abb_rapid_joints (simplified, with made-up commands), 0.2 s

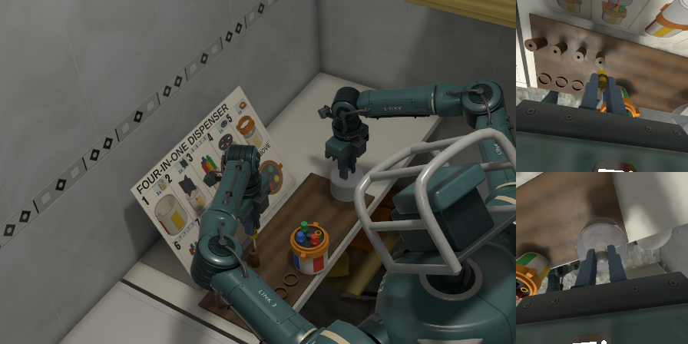R joints 109 40 -118 78 -73 78 25, 549 -271 120, 1 1 -100, 14 -99 0, 18. L joints 102 6 -106 60 108 -84 68, 558 22 138, 0 -1 -100, 29 -96 1, 13. Torso joints 337. Base. Camera -467 706 1450, 60 -42 -68, -64 -76 -9
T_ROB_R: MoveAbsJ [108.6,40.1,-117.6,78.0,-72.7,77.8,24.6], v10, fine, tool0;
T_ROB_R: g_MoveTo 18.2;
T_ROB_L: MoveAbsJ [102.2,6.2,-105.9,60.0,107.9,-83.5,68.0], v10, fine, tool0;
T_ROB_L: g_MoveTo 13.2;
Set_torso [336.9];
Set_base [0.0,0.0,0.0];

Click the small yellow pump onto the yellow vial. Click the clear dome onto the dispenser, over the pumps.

T_ROB_R: MoveAbsJ [111.7,39.9,-116.2,77.0,-71.1,82.1,24.1], v200, fine, tool0;
T_ROB_R: g_MoveTo 12.3;
T_ROB_L: MoveAbsJ [105.5,4.2,-103.5,62.4,109.4,-86.3,76.2], v300, fine, tool0;
T_ROB_L: g_MoveTo 8.4;
